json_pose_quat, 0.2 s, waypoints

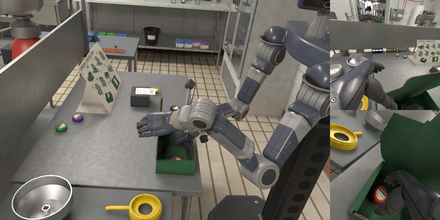R 501 79 49, 0 0 -100, 100 -5 0, 73, tips 15 2 125, 21 91 125, 4 91 125, -12 91 122, -27 91 108. L 596 196 296, 1 -67 -75, -100 -1 0, 96, tips 15 12 123, 21 -106 124, 4 -106 125, -12 -107 121, -28 -104 102. Base. Camera 628 972 840, -6 -85 -53, -100 3 6
{"right": {"position": [0.501, 0.079, 0.049], "rotation": [0.001, -0.726, -0.688, 0.000], "gripper": 0.073, "thumb": [0.015, 0.002, 0.125], "index": [0.021, 0.091, 0.125], "middle": [0.004, 0.091, 0.125], "ring": [-0.012, 0.091, 0.122], "little": [-0.027, 0.091, 0.108]}, "left": {"position": [0.596, 0.196, 0.296], "rotation": [0.250, 0.664, -0.658, 0.253], "gripper": 0.096, "thumb": [0.015, 0.012, 0.123], "index": [0.021, -0.106, 0.124], "middle": [0.004, -0.106, 0.125], "ring": [-0.012, -0.107, 0.121], "little": [-0.028, -0.104, 0.102]}, "base": [0.000, 0.000, 0.000]}

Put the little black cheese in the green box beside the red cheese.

{"right": {"position": [0.496, 0.074, 0.095], "ring": [-0.012, 0.092, 0.122], "little": [-0.027, 0.092, 0.108]}, "left": {"index": [0.020, -0.106, 0.124], "middle": [0.005, -0.106, 0.125], "ring": [-0.012, -0.107, 0.122]}}
